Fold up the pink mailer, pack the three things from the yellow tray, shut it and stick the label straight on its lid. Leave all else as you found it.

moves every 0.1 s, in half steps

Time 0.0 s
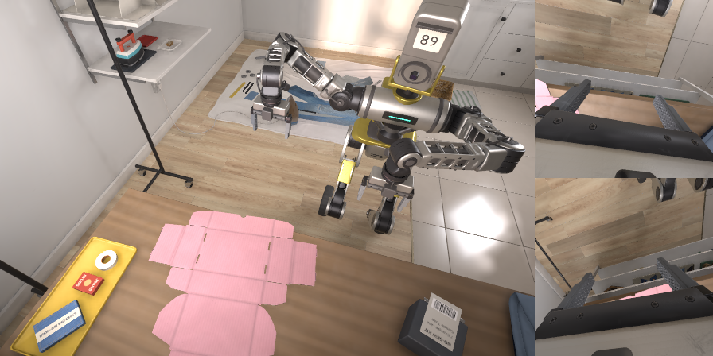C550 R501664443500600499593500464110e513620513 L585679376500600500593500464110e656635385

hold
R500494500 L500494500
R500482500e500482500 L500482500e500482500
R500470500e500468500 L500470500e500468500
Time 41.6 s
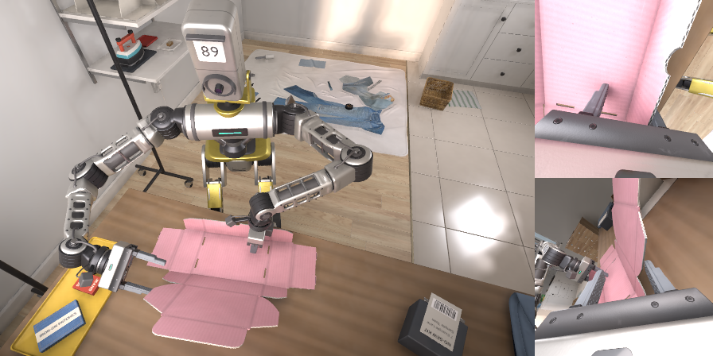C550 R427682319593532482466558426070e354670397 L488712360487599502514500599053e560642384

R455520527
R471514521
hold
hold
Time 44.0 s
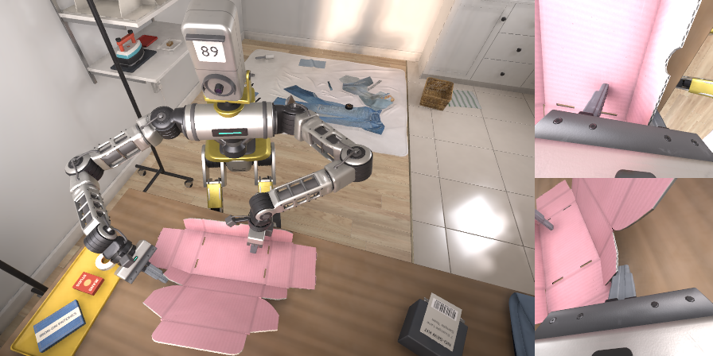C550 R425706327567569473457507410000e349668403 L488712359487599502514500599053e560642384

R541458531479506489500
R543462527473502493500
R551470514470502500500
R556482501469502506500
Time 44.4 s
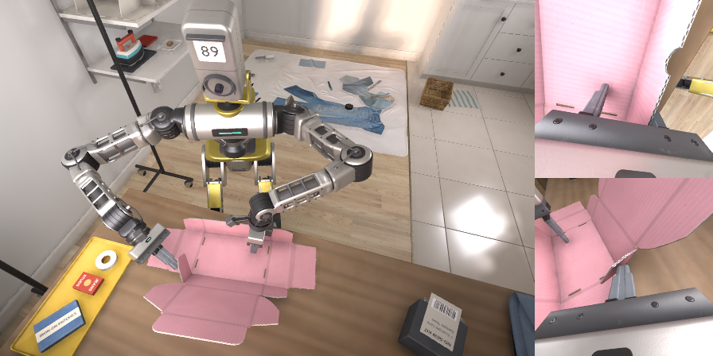C550 R434697333569559458453492412000e346665408 L488712359487599502514500599053e560642384

R560492485471504509500
R555502478477504509500
R541506479485502506500
R524508485492502503500
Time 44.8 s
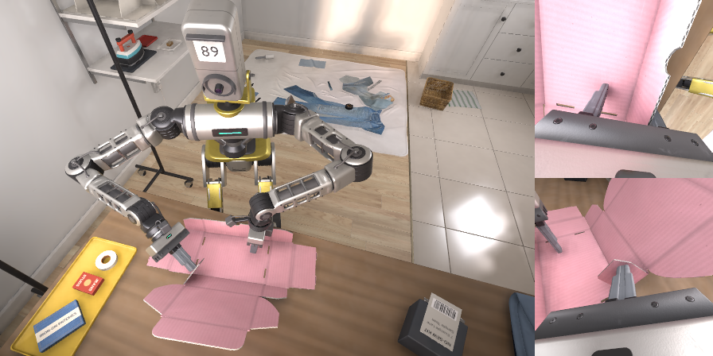C550 R446696330565554446453473416000e351669401 L488712359487599502514500599053e560642384

R511506491496502502500
hold
R500504496
hold
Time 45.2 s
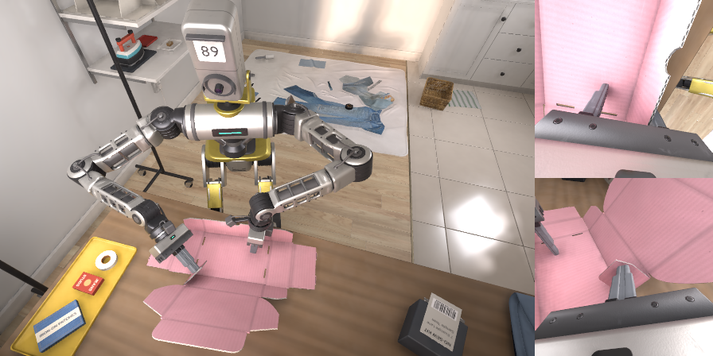C550 R447697329564554445452471417000e352670400 L488712359487599502514500599053e560642384

R500504498502500500500
R500498504508502501500
R500492514516506502500
R501482528528512503500
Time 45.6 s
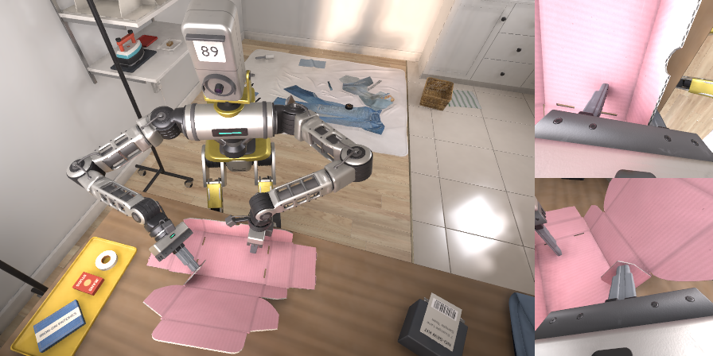C550 R447696331562557447451476417000e352669399 L488712359487599502514500599053e560642384

R497474544538520504500
R488474553543526507500
R479478558547532510500
R471484559549536512500
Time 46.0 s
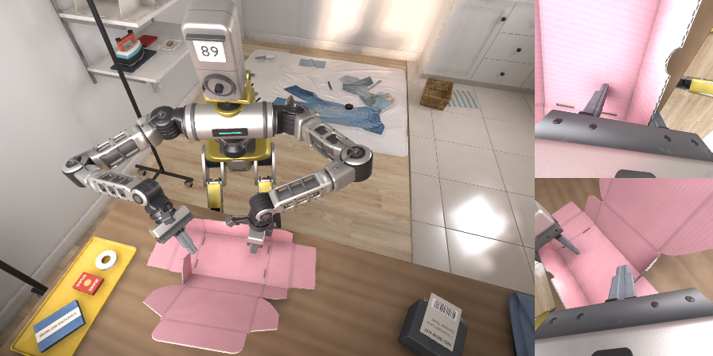C550 R444690343550575456436498423000e353663397 L488712359487599502514500599053e560642384

R467488561549538512500e503464488
R465488560549538512500
R465488560549538514500
R468494565543538515500
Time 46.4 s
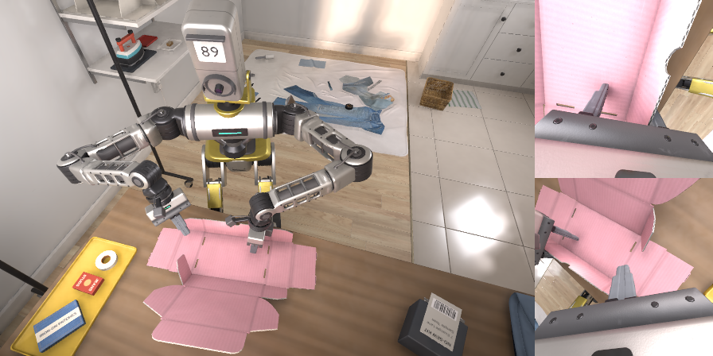C550 R437686357532591474417515447000e354656394 L488712359487599502514500599053e560643384

R472500571536536516500
R480510582528536519500
R490524587518536522500
R503546577510530521500
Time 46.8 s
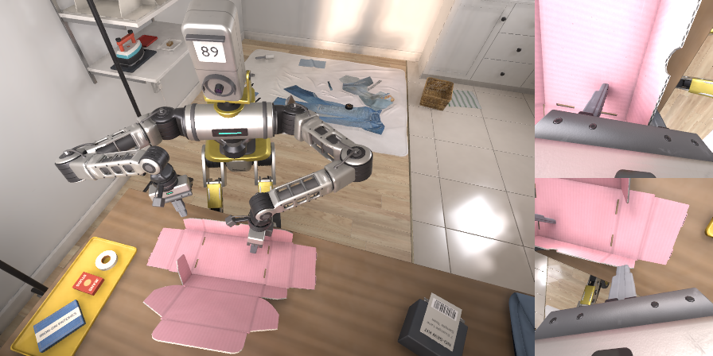C550 R432688374514598486404510474000e356653392 L488712359487599502514500599053e560643384

R514566556504524519500
R518574522503516512500
R515570492501510506500
R503552460500504500500e500518502
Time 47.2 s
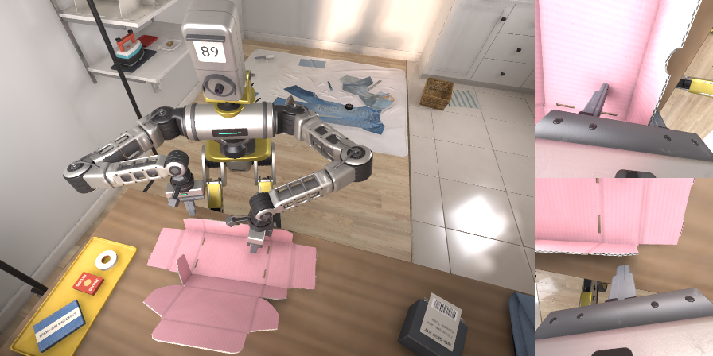C550 R435702381502599486401501488000e362659386 L488712359487599502514500599053e560643384

R491530441501498494500
R490510428502490484500
R500500428503480476500
R516494433500470470500
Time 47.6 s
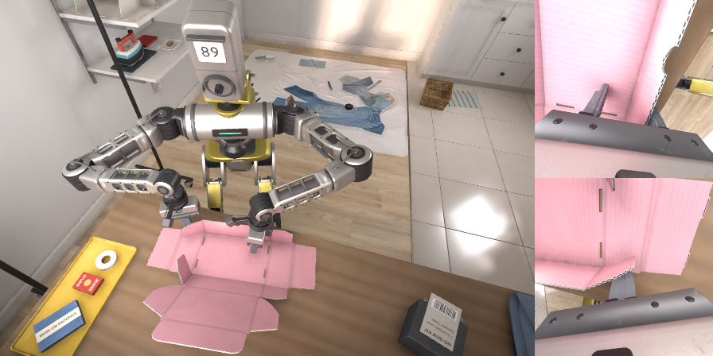C550 R434706367514598488403511480000e357660391 L488712359487599502514500599053e560643384

R533490443496462463500
R545490457492456463500
R556488470488456466500
R564488489483460472500
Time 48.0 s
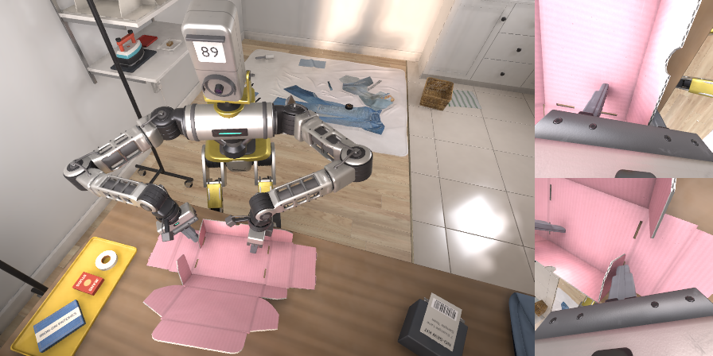C550 R443703358541591492419533451000e356664393 L488712359487599502514500599053e560643384

R566492508482464478500
R560494521486474486500
R549498528491484491500
R531500524
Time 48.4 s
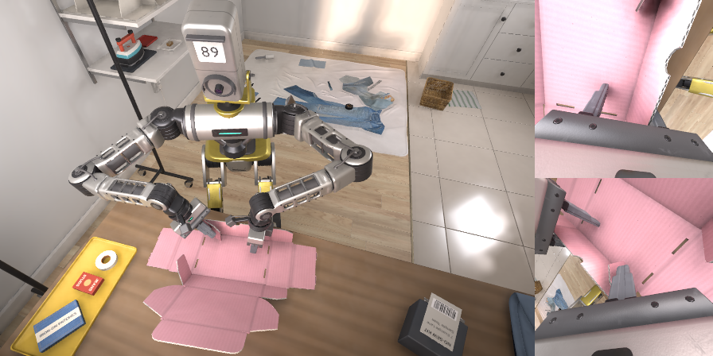C550 R456702362553584492435535433000e359667390 L488712359487599502514500599053e560643384

R514500514
R500492500502504502500
R487478490505508505510
R466460480513516510508
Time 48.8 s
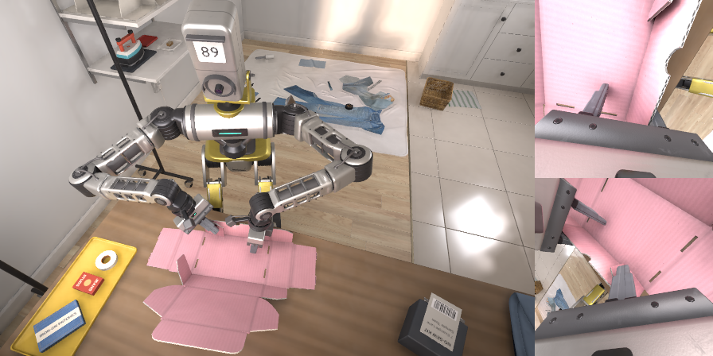C550 R456699363552585492433535434009e360666389 L488712359487599501514500599053e560643384

R447450474518526516513
R426456475520536520500e483452510
R412470480521544525520
R403486485523548527500
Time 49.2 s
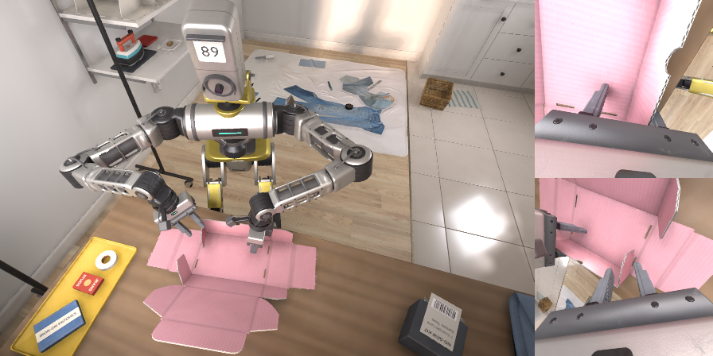C550 R441689359538592493414532459042e357657391 L488712359487599502514500599053e560643384

R401500488523548527512
R409518489519544526500
R421534491515540524507
R432552492512536521500
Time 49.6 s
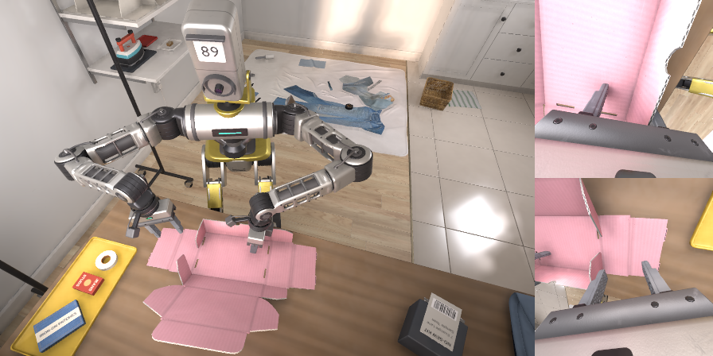C550 R422692357518598497402518494061e352655396 L488712359487599502514500599053e560643384

R442564493508532519503
R458568495506524515500
R474566497505516511500
R488552497
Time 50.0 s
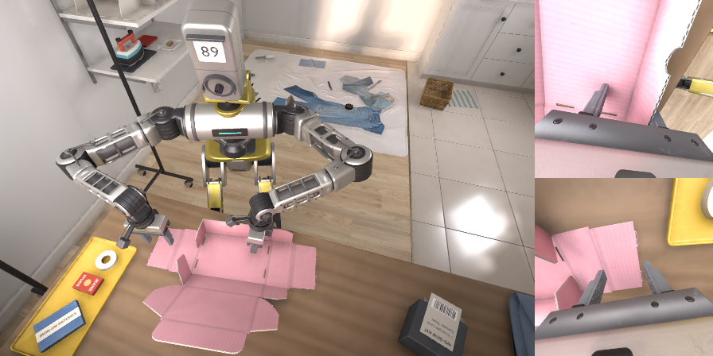C550 R412706357507600499401507513064e350658399 L488712359487599502514500599053e560643384

R496534498500502502500
R500518496500502500500
hold
hold
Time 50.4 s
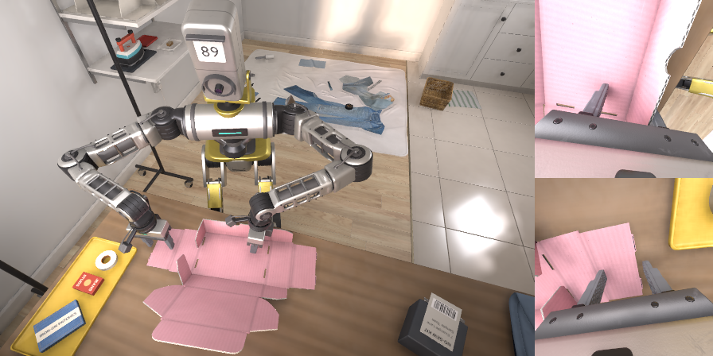C550 R412710356506600499401506515064e350660399 L488712359487599502514500599053e560643384

hold
hold
hold
R500500498
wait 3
R505512495
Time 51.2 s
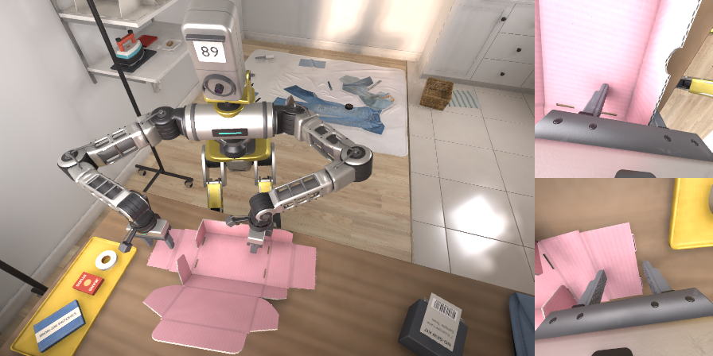C550 R412710356506600499401506515064e350660399 L488712359487599502514500599053e560643384

R509520493500498502500
R515516494
R517506494500500498500
R517492494499500490500
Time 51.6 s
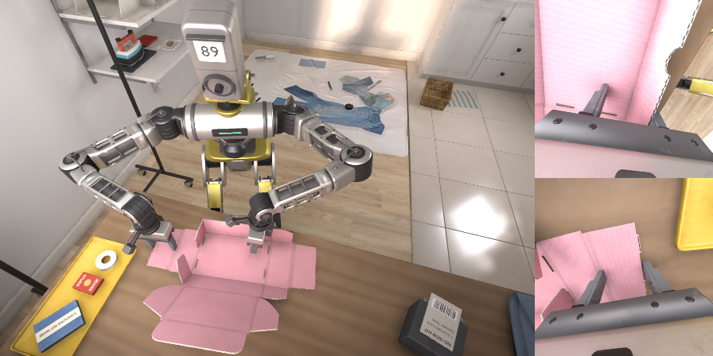C550 R414712356505600499401505515065e352660397 L488712359487599502514500599053e560643384

R513474495498498484500 L502534504
R515458496497498473500
R519452494496500467500
R527452493494500463500
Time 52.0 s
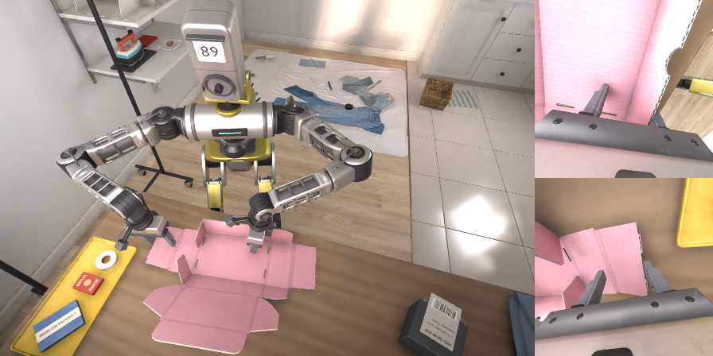C550 R415704355520598497403520515066e349659402 L488712359487599502514500599053e560643384

R531452494494498465500
R539458492494498465500e492492515
R545464491496498469500e495494507
R552468490497500477500
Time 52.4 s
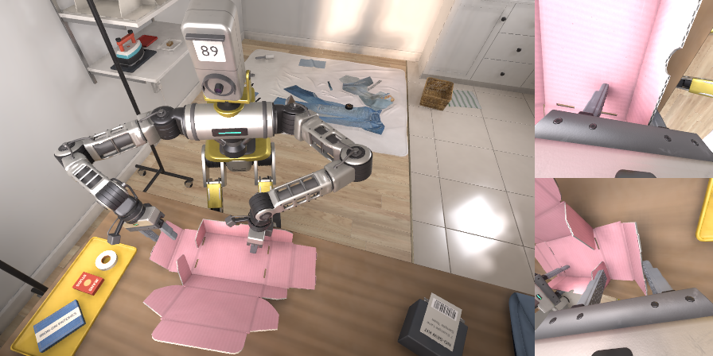C550 R421694355541591494410541513065e346657405 L488712359487599501514500599053e560642384

R558468489500500486500
R562464487
R564462487500500498488
R562468487
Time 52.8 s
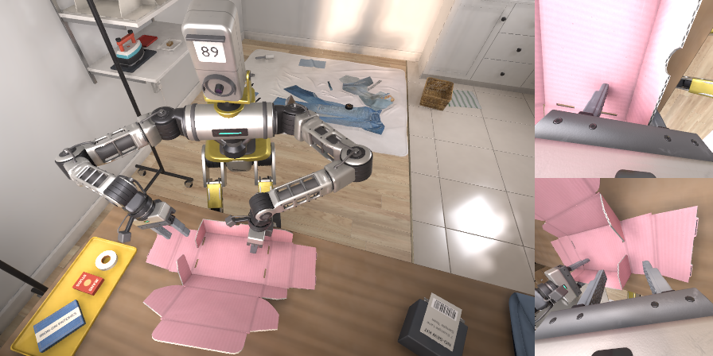C550 R434686353546589494412546513060e352656397 L488712359487599501514500599053e560643384

R558478489500500502483
R552490488501500506500
R546498489501500508492
R539502491501500506500
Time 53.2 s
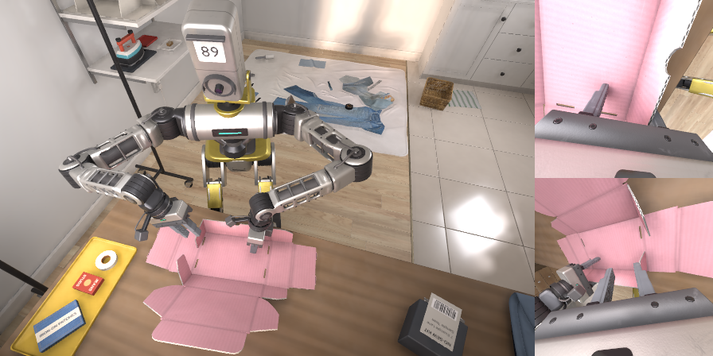C550 R445682351542590494411543513035e361654387 L488712359487599502514500599053e560643384

R529506491502500504500
R517506494
hold
hold
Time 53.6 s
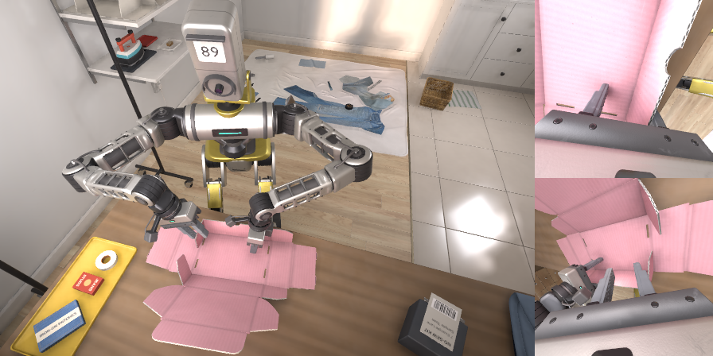C550 R449683351541591494410541513035e365653384 L488712359487599502514500599053e560643384

hold
hold
R489498495500498502505
R473490493499496506520
R449480486499492510500
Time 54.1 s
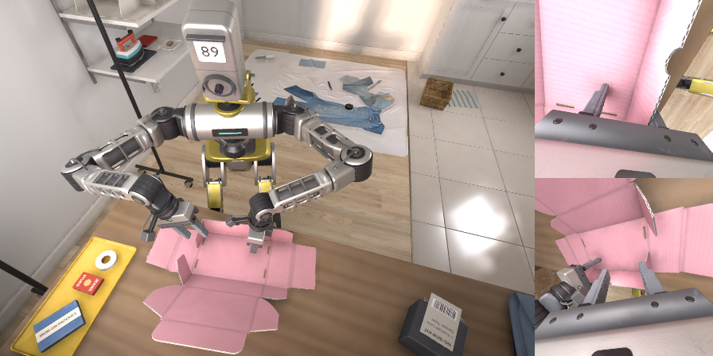C550 R447681350539592494409539511054e364653384 L488712359487599502514500599053e560643384

R428476481497486512513
R414478478491478505500
R410486475488468499508
R415500472481456490500e454510551
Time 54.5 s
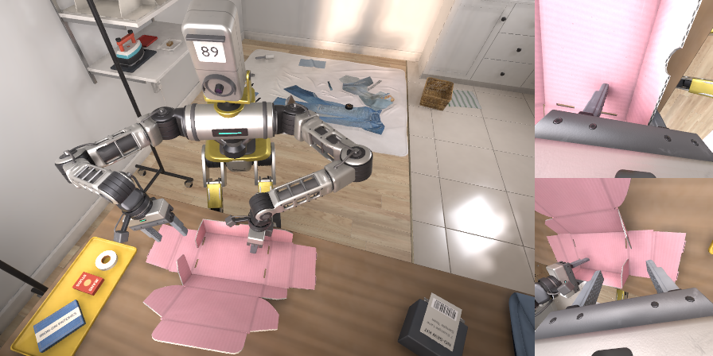C550 R429676346536593494407536494075e357652391 L488712359487599502514500599053e560643384

R423510471476446481507
R425514471473442477500
R431516470471442474507
R443520469469446472500
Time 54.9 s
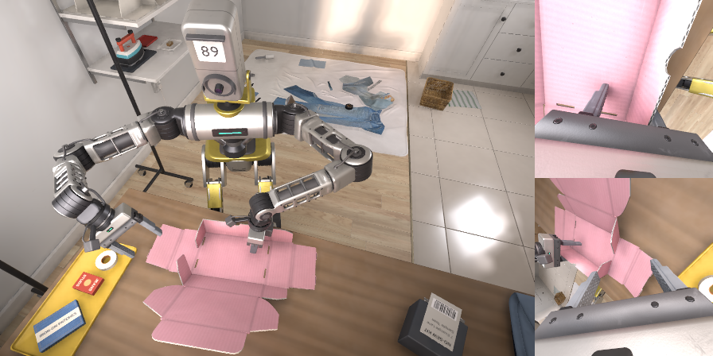C550 R413678340554584495426545450089e349656401 L488712359487599502514500599053e560642384

R457526471467450470508
R471530470464452466500
R483534470462454463507
R493536471462458463500
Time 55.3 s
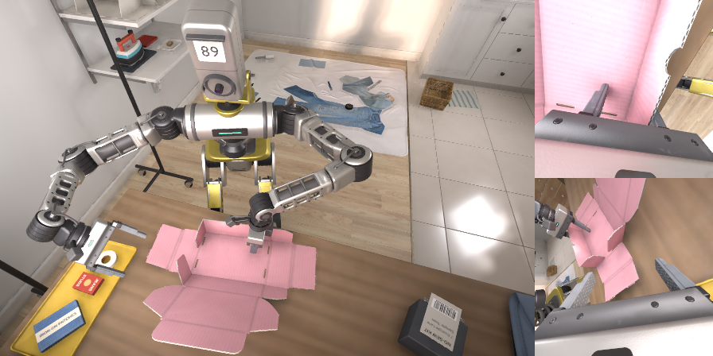C550 R406684335575567499461541418104e348663404 L488712359487599502514500599053e560642384

R495540475466462464503
R498542482471470468500
R502542486479480473500
R503532490486488482500
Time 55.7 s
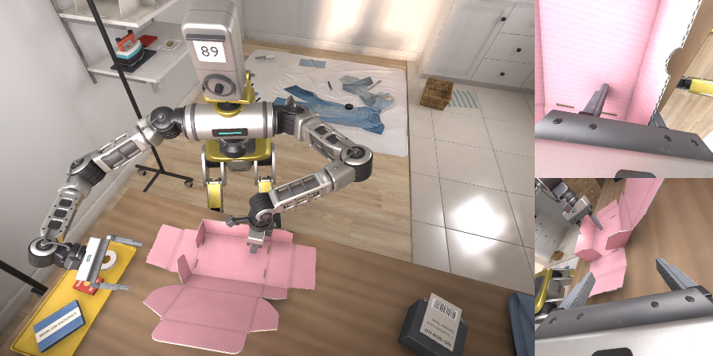C550 R405692331588547504490528404107e352671400 L488712359487599502514500599053e560642384

R503522494491494489500
R500512496
hold
hold
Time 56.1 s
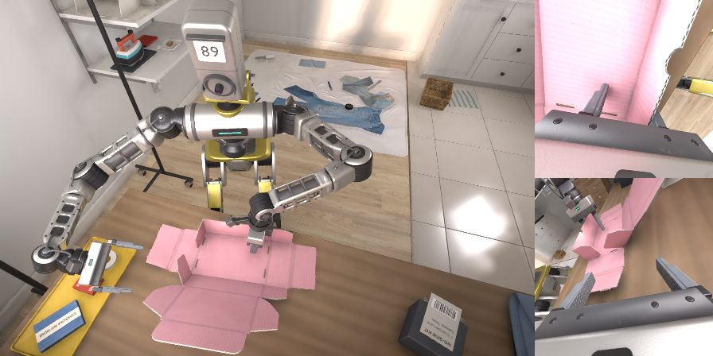C550 R405695331590542505494524403107e353673400 L488712359487599502514500599053e560642384

R500502502506504503500
R501500506509508505496
R499500510511512509500
R499502512513514512497
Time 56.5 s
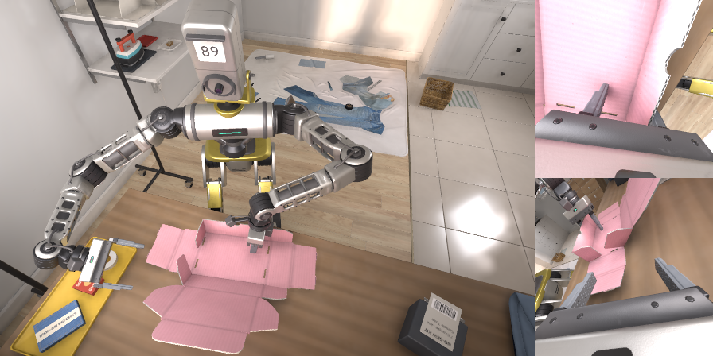C550 R405695332589546502488529405103e351672403 L488712359487599502514500599053e560642384

R499502512515516510500
R499500512515516510496
R498500514517518512500
R498500516516520514497
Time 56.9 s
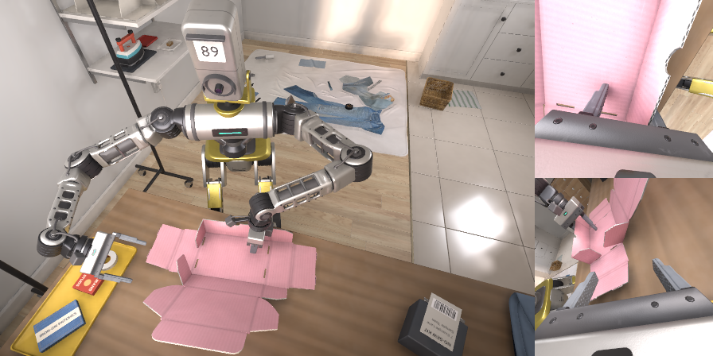C550 R405694336585553497473537411096e346668408 L488712359487599502514500599053e560642384

R498500516516520514500
R496500514519520512496
R498500514519522512500
R498500516518522514496
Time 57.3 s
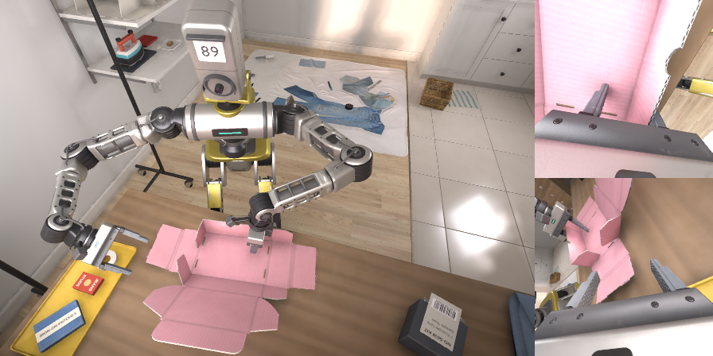C550 R404694340578562491456545422089e343664414 L488712359487599502514500599053e560642384

R498500516518520514500
R498498514519520512497
R498500516518520514500
R498500516518522514496
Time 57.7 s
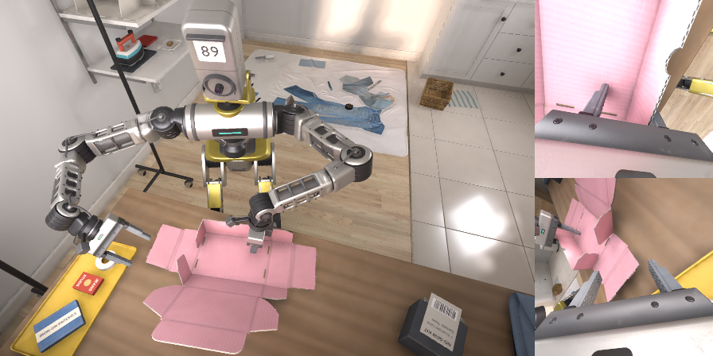C550 R404693344569571489440549437082e341661417 L488712359487599502514500599053e560642384

R498500516518522514500
R498500516519520512496
R496500514519520512500
R496500514518520514497
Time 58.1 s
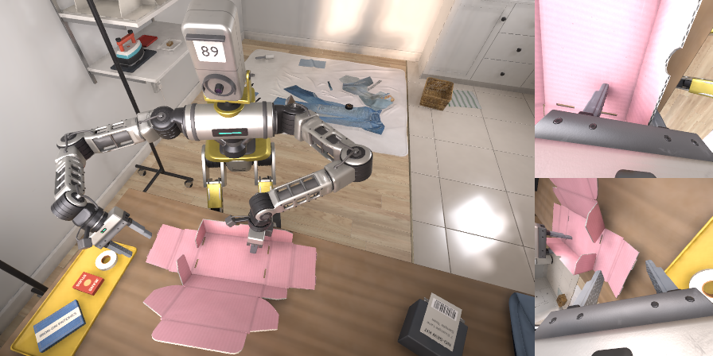C550 R403692348560579488426549454074e340659419 L488712359487599502514500599053e560642384

R498500516518520514500
R500500516519520512497
R502500514517520510500
R503502512515518510497
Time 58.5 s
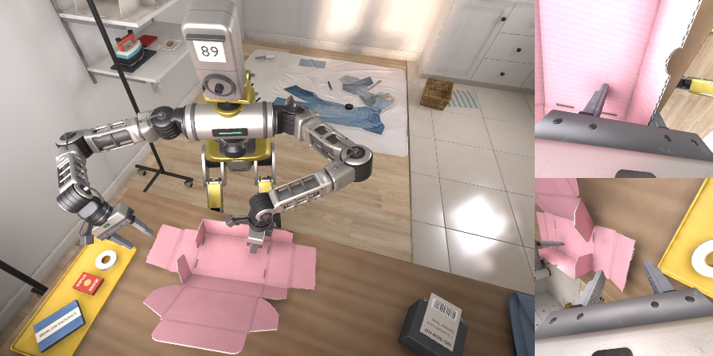C550 R403692352550586490416546473068e340658418 L488712359487599502514500599053e560642384

R503504510515518510500
R507502511517520508500
R517506510517526506500
R527514509518530504500
